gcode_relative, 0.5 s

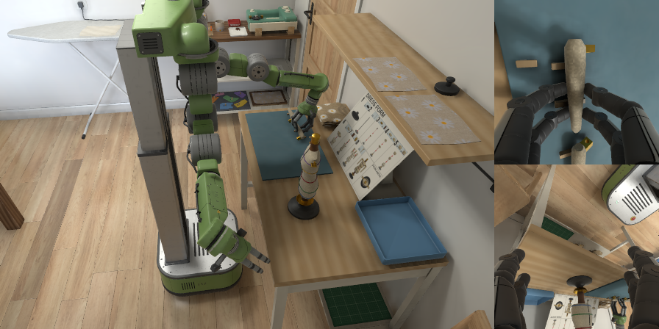R 178 -568 121, 36 37 -86, -64 76 6, 126, tips 18 -74 147, 18 74 147, -18 74 147, -18 -74 147. L 556 165 34, -30 -4 -95, -95 4 30, 16, tips 19 14 147, 18 -18 147, -18 -15 146, -18 14 146. Base. Camera 84 -1189 1049, 11 74 -67, 99 -15 1

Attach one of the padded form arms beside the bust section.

T2 G91 G1 X0.0 Y-0.2 Z54.2 A0.0 B0.0 C0.0 S1.3
T2 M100 (thumb) 0.1 1.2 1.1
T2 M100 (index) 0.0 -1.6 1.1
T2 M100 (middle) 0.0 -3.0 1.9
T2 M100 (ring) 0.0 2.6 1.3
